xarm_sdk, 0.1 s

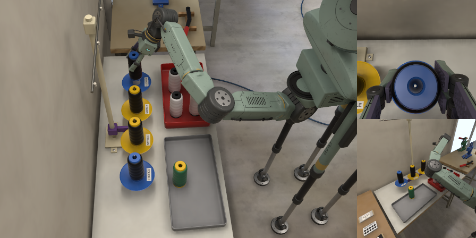R 801 -293 203, 52 -6 -85, -12 -99 0, 49. Camera 831 742 1249, -12 -57 -81, -98 18 2
arm.set_servo_cartesian([800.7, -293.1, 203.1, 179.9, -31.3, -6.9])
arm.set_gripper_position(347)

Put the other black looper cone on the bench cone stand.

arm.set_servo_cartesian([799.7, -292.7, 179.1, 179.9, -31.2, -6.9])
arm.set_gripper_position(282)
